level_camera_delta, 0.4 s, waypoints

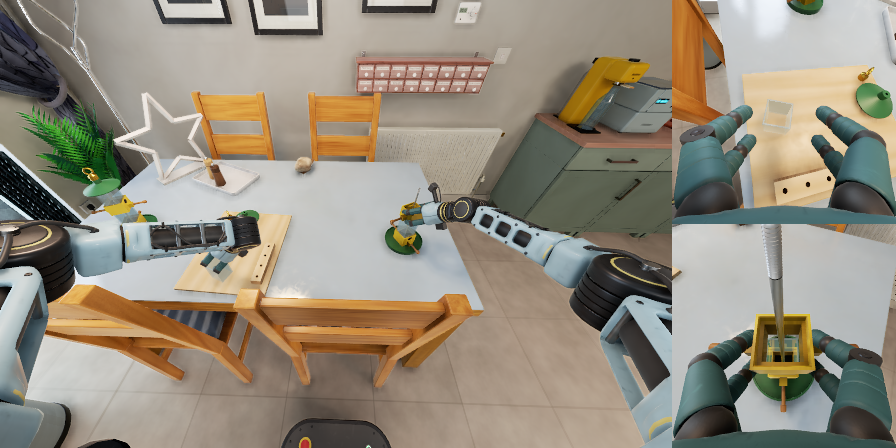R 275 529 577, -32 67 67, 90 0 43, 51, tips 19 -34 131, 19 32 130, -19 32 131, -19 -35 131. L -354 541 414, -64 71 29, 29 -12 95, 65, tips 19 41 131, 19 -41 131, -19 -40 131, -19 40 131. Base. Head 2 45. Camera 685, 0 71 71, 100 0 0

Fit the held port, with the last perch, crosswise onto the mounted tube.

R500500500500500500485t500522495i501467489m501468490r501534489 L487529501489516511501t500500500i500500500m500500500r500500500 B500500500 E501500
